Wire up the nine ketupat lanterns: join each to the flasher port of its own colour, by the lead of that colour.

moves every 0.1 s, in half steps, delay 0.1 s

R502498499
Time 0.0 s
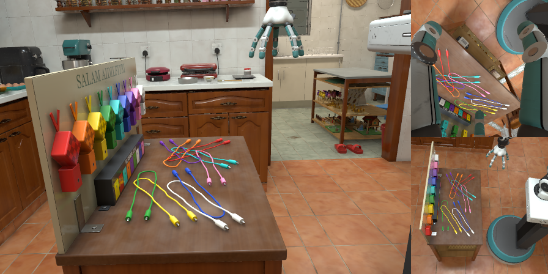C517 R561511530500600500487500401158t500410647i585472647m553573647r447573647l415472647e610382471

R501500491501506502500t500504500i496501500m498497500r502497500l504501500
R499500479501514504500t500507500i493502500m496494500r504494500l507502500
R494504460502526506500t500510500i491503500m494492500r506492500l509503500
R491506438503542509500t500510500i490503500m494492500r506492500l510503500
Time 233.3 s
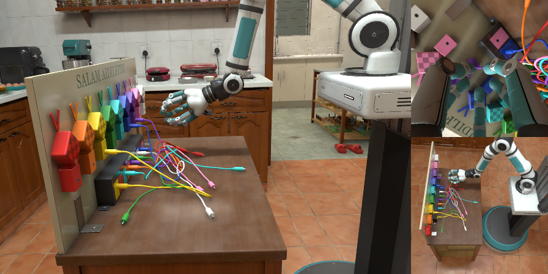C517 R466560518411546509482483403033t500475647i523492647m515520646r486520647l477492647e555438500

R529506498432554470500
R527508498437556471500
R524508497439560472500
R524510497446560475500
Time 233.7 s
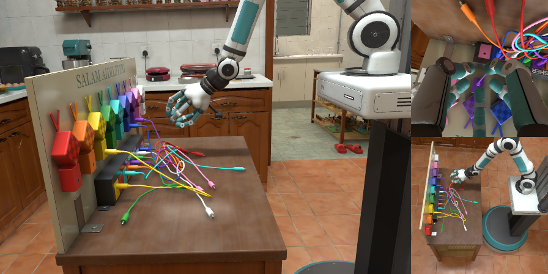C517 R472563517429569513441450437033t500475647i523492647m515520646r486520647l477492647e562430494

R522508497454558479500
R522508497458556479500
R521506500463558480500
R521508502466560479500
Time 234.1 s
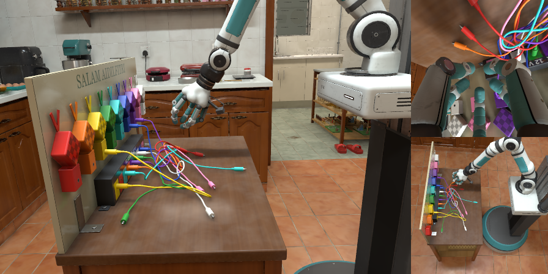C517 R477565517447584514415449487033t500475647i523492647m515520646r486520647l477492647e564428492

R520508498466560479500
R522510496470560478500
R522510497472562477500
R525510499474570477500
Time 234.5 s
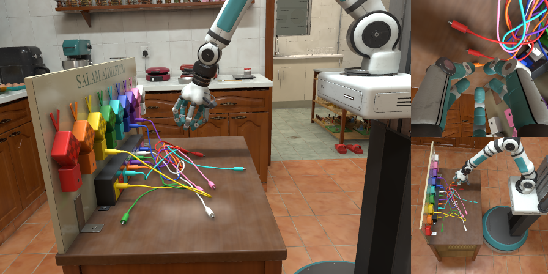C517 R482568516468594512414466538033t500475647i523492647m515520646r486520647l477492647e563428491

R527514498475576472500
R529522498478578469500
R527528498482576468500
R519536500489556472500
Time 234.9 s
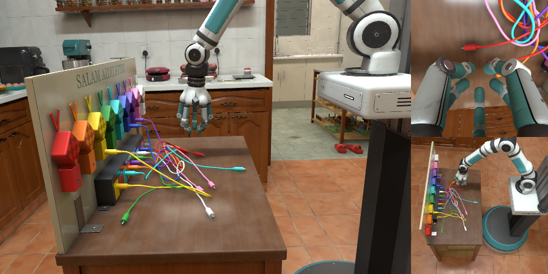C517 R488572515494600506445492583033t500475647i523492647m515520646r486520647l477492647e558432493

R511542501494534481500
R506534500497516490500
R502518501499506496500
R501506502
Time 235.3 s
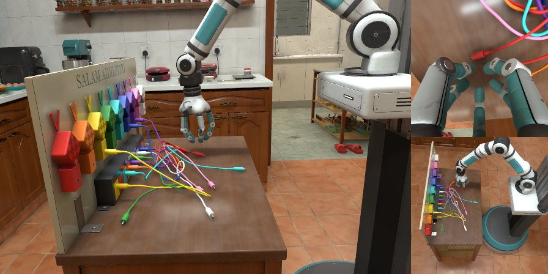C517 R491580515508600501465502594033t500475647i523492647m515520646r486520647l477492647e551440495

hold
hold
R502498499
R501500498500498500500
R501508491499492496500
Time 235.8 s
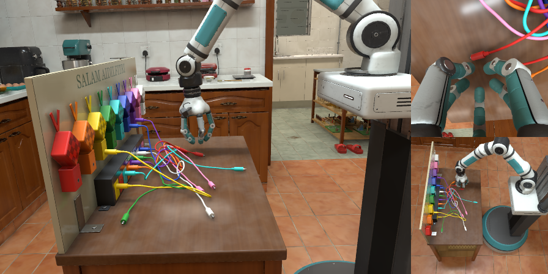C517 R491580515508600501465502594033t500475647i523492647m515520646r486520647l477492647e550441496

R500516485500488494500
R499528482500484492500
R500534479500484492500
R500532485500488494500
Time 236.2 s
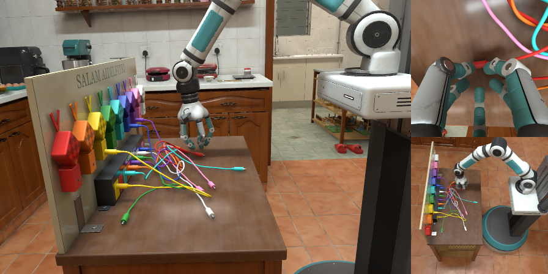C517 R490585512513599502457504590033t500475647i523492647m515520646r486520647l477492647e547445494

R501526491501492496500
R503522495500496500500
R502516499
R502510501499500509500
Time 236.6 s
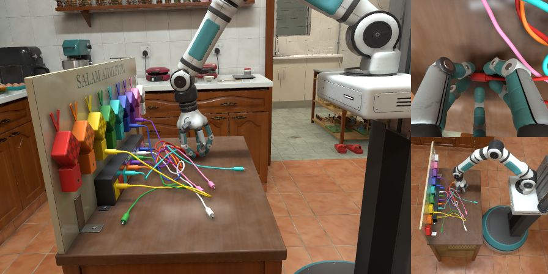C517 R490591510515599503452505588033t500475647i523492647m515520646r486520647l477492647e543449493

R502506501496500514500
R504502501496500516500
R504502501498500513500i501500500
hold
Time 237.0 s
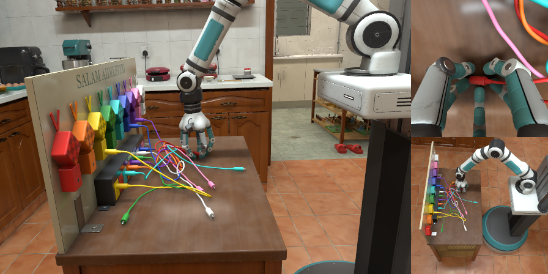C517 R490593510506600501452502588033t500475647i523492647m515520646r486520647l477492647e544448494

Ri501500500
Rl500501500
hold
hold
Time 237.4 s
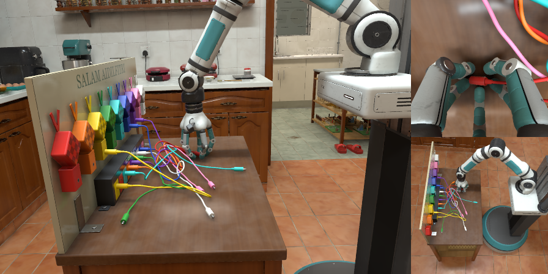C517 R490593510505600500452502588033t500475647i523492647m515520646r486520647l477492647e545447495

hold
Rt500504500i497501500m498498500r502497500
R500500500t500506500i495502500m497497500r503496500
R502500501m497496500r503496500
R505500503t500506500i495502500m497496500r503496500l501500500
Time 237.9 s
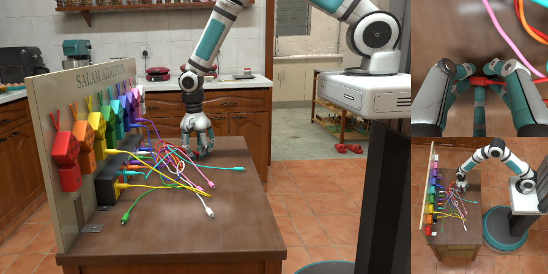C517 R490593510505600500452502588028t500478647i521493647m513518647r487518647l476492647e545447495

R507496502t500506500i495502500m497496500r503496500
R504492501t500506500i495501500m497496500r503496500
R502486499t500506500i495502500m497496500r503495500
R500484500t500506500i499500500m497495500r503495500
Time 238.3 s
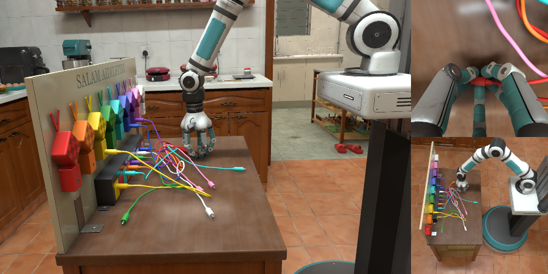C517 R491592510505600500452502588016t500485647i516495647m510514647r490514647l477492647e545446495

R496482499t500501499m500500499r503495499
R493482498t500504498i494502497m497495497r503495497l505502498
R491484499t500507495i489504494m495492494r506492493l510503495
R489484499t500509494i488504493m494491494r507491492l511504494
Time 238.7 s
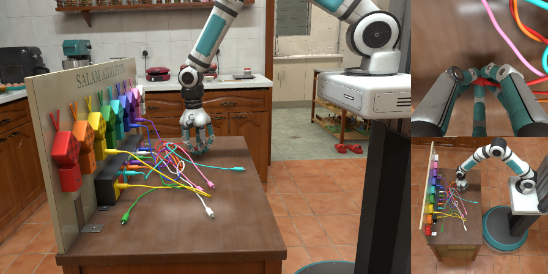C517 R490589510504600500452502588012t500487647i514495647m509513647r492511648l478493647e546445494

R489482497t500509495i491503495l508503496
R489480497i492502496m497496498r505490494l503501500
R491476499
R494474500
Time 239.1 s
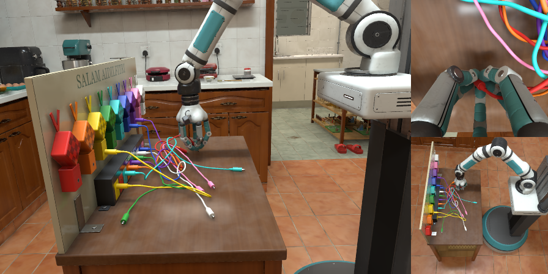C517 R487585509505600500452502588008t500489646i510497645m507509644r493512646l483494644e547444493

R498482501
R500494500
Rr505489493
hold
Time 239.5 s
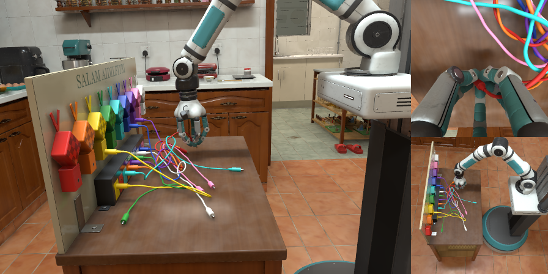C517 R486582509504600500452502588008t500489647i510497645m507509645r493512646l483494645e548442493

R502496501t500512493i488504492m495493495r508485490l507502496
R502484501501498504500t500522484i475508480m486482483r516474477l521506485
R502468499500494508500t500532473i464511463m479471468r523465460l534511471
R503448495503478516500t500533472i463512461m479470466r524463456l535511469
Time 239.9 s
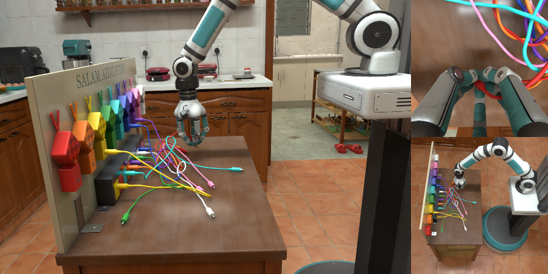C517 R486581509504600501451501587007t500489646i509497644m506509644r493511646l484494644e549441493

R501434491506460525500i465511463
R501424483510444534500t500531473m480471468r523463457
R499424475516432539500r522463458
R495432464522428539500
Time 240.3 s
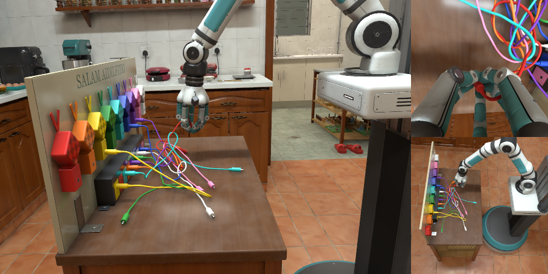C517 R485568507485599504430487571004t500491645i507498643m505508643r494511645l485494644e561430489

R490444455528428537500
R489460449530434531500m481471469l534512470
R488472447531440526500
R486478441532442524500
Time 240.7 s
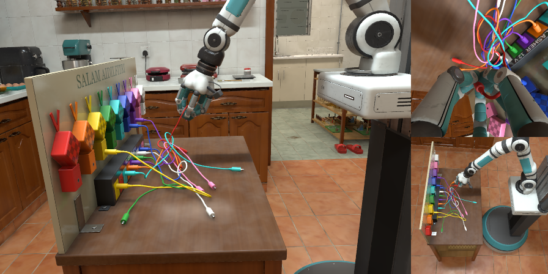C517 R482556498456590507413456522004t500491645i507498643m505508643r494511645l485494644e574421483

R483482430537436526500
R482488420544434526500
R481494416547436525500t500530474i465511463m479469463r524465459l536512466
R480500414550436527500
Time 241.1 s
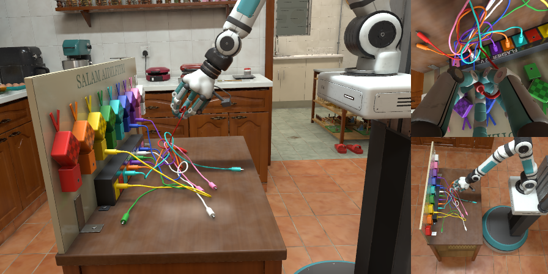C517 R478552483437578505425442468004t500491645i507498643m505508643r494511645l485494644e575419478

R480508412554438525500
R478518413558440524500
R478528415560444526500
R480544420562446525500
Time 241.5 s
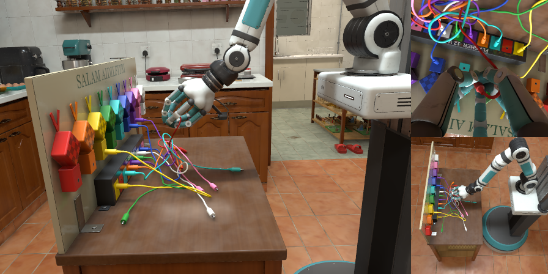C517 R472553464423563501462455419004t500491645i507498643m505508643r494511645l485495644e568424470

R483566430566450524500
R483584443565458522500
R480594460558468518500
R470592476549476516500
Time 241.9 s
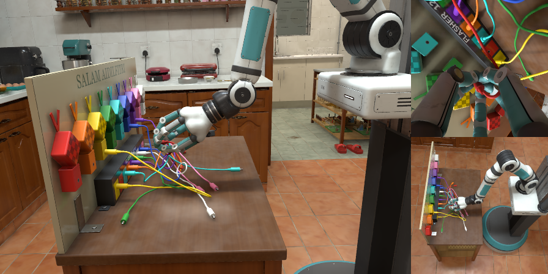C517 R467567448413549499500498400004t500491645i507498643m505508643r495511645l485495644e552439458

R451580490537484520500
R438560496525492520500
R443536499513498515500
R456516501503500510500
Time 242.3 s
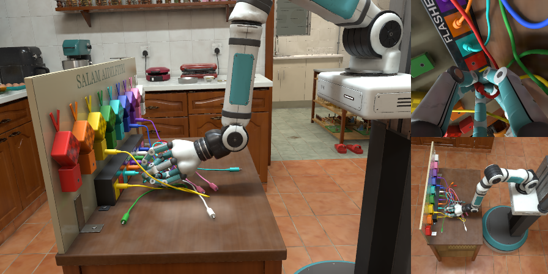C517 R457584444407537500511528405004t500491645i507498643m505508643r495511645l485495644e538462452

R471506502
R484502503499502502500
R494500502
hold
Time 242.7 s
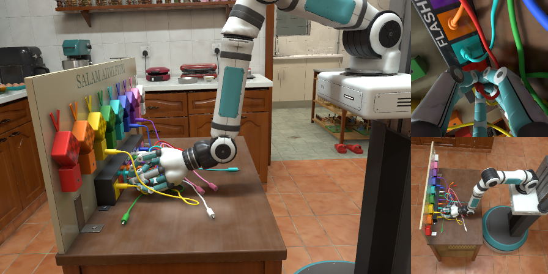C517 R450587444406533501509530405004t500491645i507498643m505508643r495511645l485495644e535468452

hold
hold
R497498503
R492500502
R490500503
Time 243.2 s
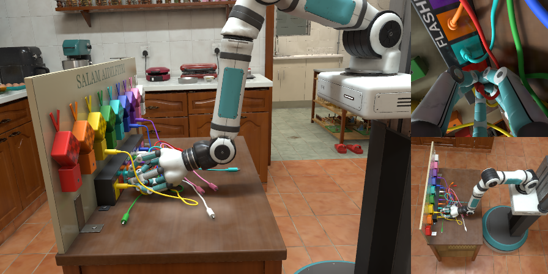C517 R449587444405533501509530405004t500491645i507498643m505508643r495511645l485495644e535468452

R492498502
R494498502
R492498500
R490498501
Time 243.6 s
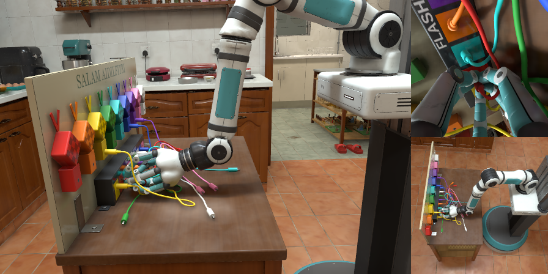C517 R447587445406533501509530405004t500491645i507498643m505508643r495511645l485495644e534469452

R492498502
R492498500500498500500
R489498499
R489498499
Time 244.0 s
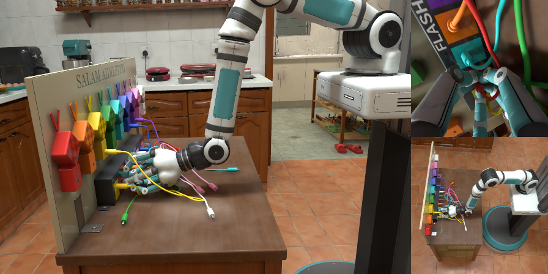C517 R445587445406533501509530405004t500491645i507498643m505508643r495511645l485495644e534469453

hold
hold
hold
R498498499t500527478i468510469m480472469r521467465l533511471
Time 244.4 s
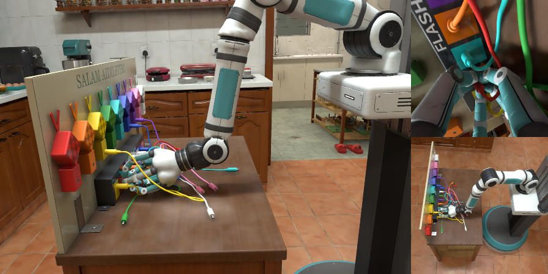C517 R445587445406533501510530405004t500491645i507498643m505508643r495511645l485495643e534470453

R502498499t500513490i483505486m490485486r511480483l520507486
Rt500494499i505498500m503503500r498499498l502501499
R502498499t500488502i513496504m508510504r493506502l494499503
R506496500t500488502i515496504m508511504r492508502l493499503
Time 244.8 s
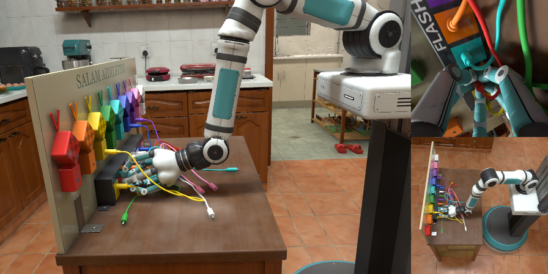C517 R445587445406533501510530405009t500487644i510496643m507509643r494512645l485494644e534470453

R510496499i514496504m508511504r492508502l493499504
R514496498t500497500i510497502m507509502r494506501l497500501
R514496498i507498501m505506502r498502500
R510498499t500501500r501499500l501500500
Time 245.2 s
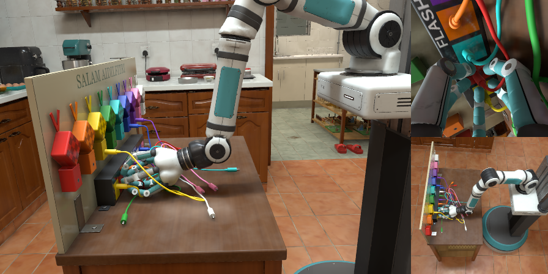C517 R447586444406533501510530405031t500477646i523492647m513519646r485520647l478493647e534468453

Ri503500501l501500500
R505500503i501500501r502498500
Ri500501501m502501501
Rm502500501
Ri499501500m501499500
Rl501500500
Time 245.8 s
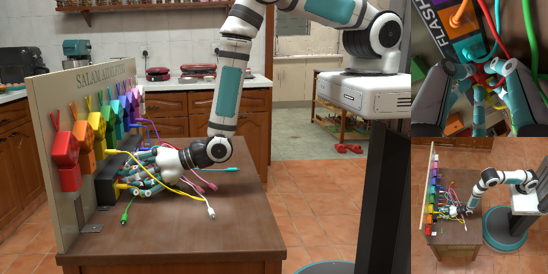C517 R447586444406533501510530405030t500478647i524492648m514520648r487517647l479493647e535468452

Rt500504500i495502499m497496499r503497500l504501500
R505498503t500505500i494502499m496495499r503496500l505502500
Rt500505500i494502500m497495500r503496500l505502500
R501496502t500505500i495502500m497496500r503496500l506502500
Rt500505500i495502500m497496500r503496500l506502500
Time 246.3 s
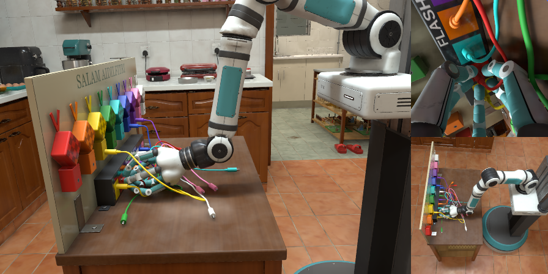C517 R448586444406533501510530405020t500482647i518493647m511516647r489514647l483495647e535468452

Rt500505500i494503500m497495500r503496500l506502500
R500498500t500505500i494502500m497495500r504495500l506502500
R498498501t500499500i498501499m496495500r504495500l501500499
Rm499499499r504495499
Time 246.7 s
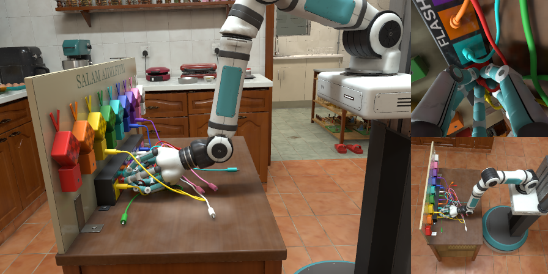C517 R448586444406533501510530405011t500487647i514495648m509512648r492511647l488496648e535468452

Rt500511494i484505491m491488491r508488491l516505490
Rt500525485i467511476m481474475r518475475l533511475
Rt500534474i456515457m474464458r525466457l544515457
Rt500535471i455515453m473463454r526464453l544514453
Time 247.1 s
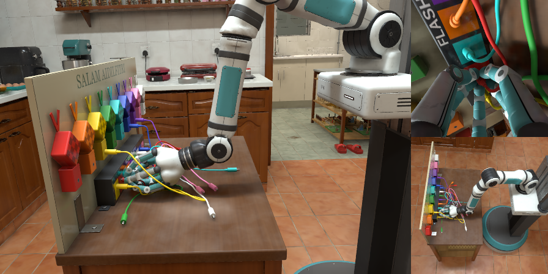C517 R447586444406533501510530405007t500488647i513495647m507510647r494508647l490497647e535468452

Rr525465455
R500500500t500533472
R494500502m474463455
R488500502
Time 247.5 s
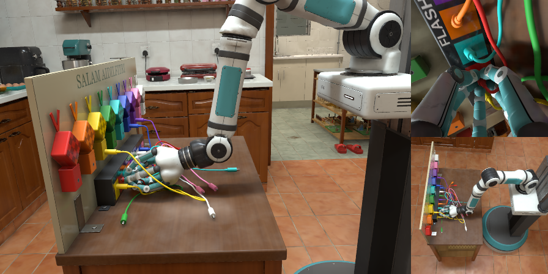C517 R447586444405532501509530405005t500489646i512496647m507510647r495508646l491498646e535468452

R482500501
R479502500
R479502500
R475502499
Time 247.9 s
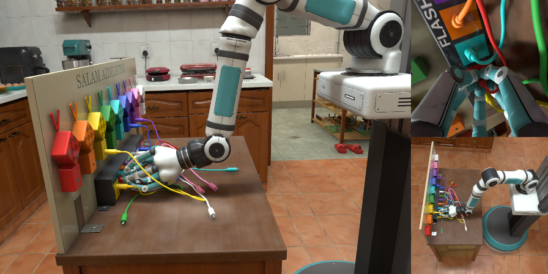C517 R446586444405533501510530405005t500490646i512496647m507510647r495508646l491498646e534468453

R475502499
R475502499
hold
hold
R489500499t500531474i457514456m474465457r523465458l542512457
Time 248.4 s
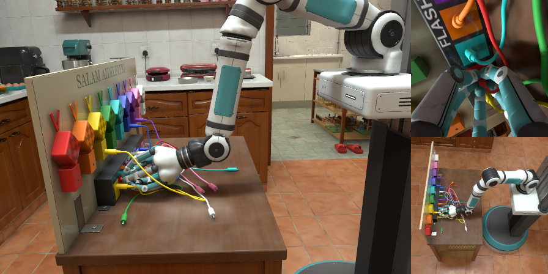C517 R446586444406533501510530405005t500490646i512496647m507510647r496509646l491498646e534468453

R500498500t500520485i469510474m482475475r516476475l529508475
R506496498t500499496i494502493m497496493r500497494l503500494
R508494500t500487500i510497499m507509499r491510500l487495500
Rt500486501i512497500m508511501r490512501l485494501
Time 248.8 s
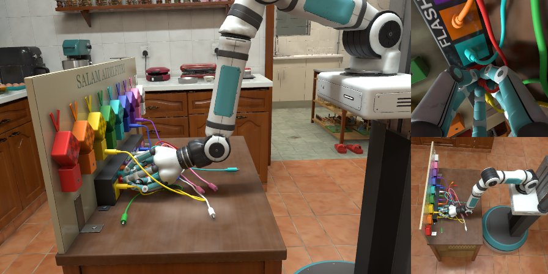C517 R446586444406533501510530405007t500488645i513495647m507510646r495509645l490498646e534468453

R509494501t500487503i512497501m508511502r490513503l484494502
Rt500495502i510498501m507509502r495507502l493497502
Rt500500501r499502500
R502500501t500502500r501499500l502501500
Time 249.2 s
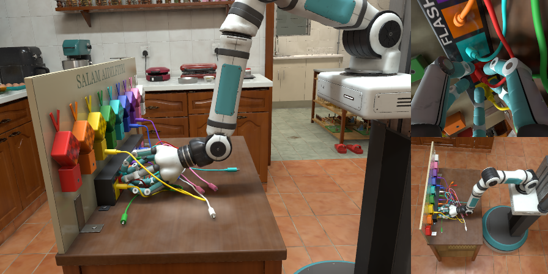C517 R447585444406533501510530405036t500474647i524492646m515521646r485521647l475492646e535467452

hold
Rt500502500i503499501m501502501
R507498502t500505500i498501501m497497500r502497500l504501500
R511496503t500508500i494502501m495493500r504495500l507502500
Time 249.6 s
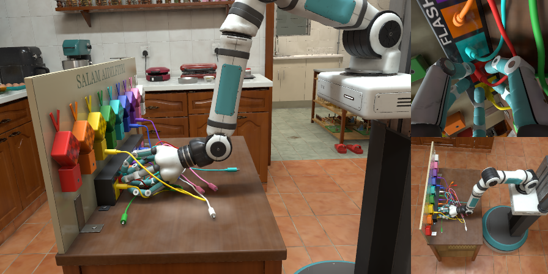C517 R447585444406533501510530405036t500476647i526492646m517524647r485520647l477492647e535467452

R521490502499500498500t500511499i490503500m493490499r506492500l510503500
R534484500501498496500t500506500i489504500m493490500r507491500l510503500
R552470501500496492500t500506500i489504500m493491500r503495500l505502500
R571456501498496486500t500503500i494502500m497496500r503495500l505502500
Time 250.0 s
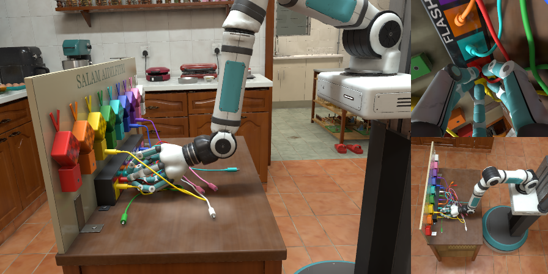C517 R451584444406535500511530405017t500486647i518494647m511515647r490513647l485495647e537464452

R577440498492494480500t500502499i497501498m499498499r501498499l502501499
R571426493484494476500i497501499m498498499r502498499
R557418483479492471500t500501500
R545416470477490467500t500501500r501499500l501500500
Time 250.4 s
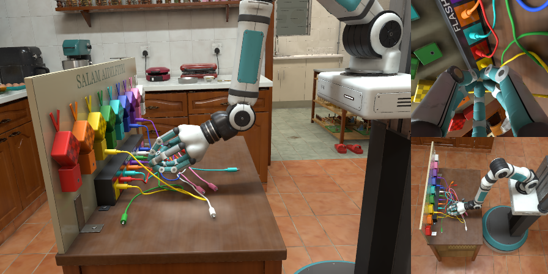C517 R467572443412547494518522404009t500488646i513496647m508511647r493510647l488496647e548444455

R531430451480488460500
R519448432485486457500
R507470433493488462500
R498488446500492473500
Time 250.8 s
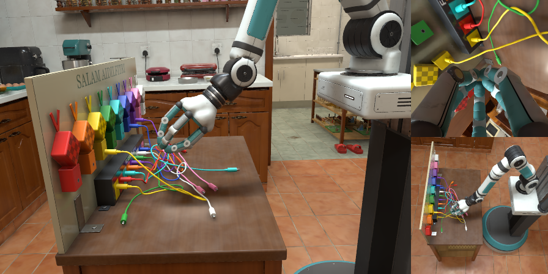C517 R475559432429567479530501404008t500488647i512496647m507510647r493510647l488496647e565427460

R495498456504492478500
R497502455504492480500
R490510453506496479500
R475530445514498477500
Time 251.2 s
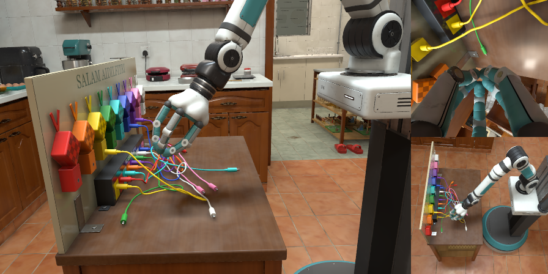C517 R474558421444580477535497406008t500488647i512496647m507510647r493510647l488496647e566427458

R462552443520498475500
R451572454523502478500
R443580471520506483500
R437578486516510491500
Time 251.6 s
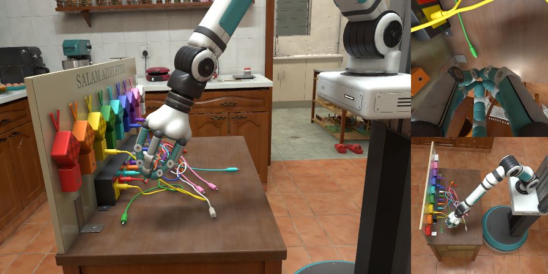C517 R466569410459590488535504406008t500488647i512496647m507510647r493510647l488496647e556439448

R439566493511510497500
R449546499506506500500
R463526501502504501500
R478512503
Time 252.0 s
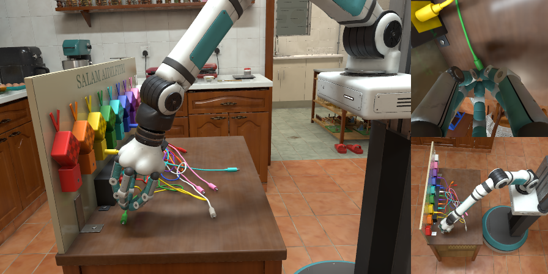C517 R454585407464593499530511405008t500488647i512496647m507510647r493510647l488496647e544457442

R488506502499502502500
hold
R501498502501500502500
hold
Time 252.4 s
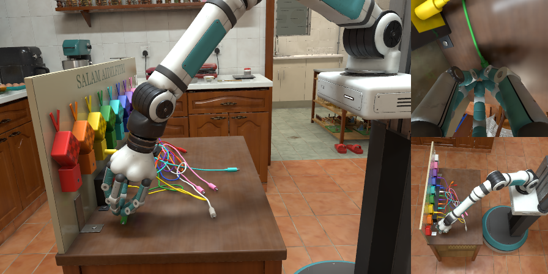C517 R450587407463593500528511405008t500488647i512496647m507510647r493510647l488496647e542461441

R502496501
hold
hold
R501496504
hold
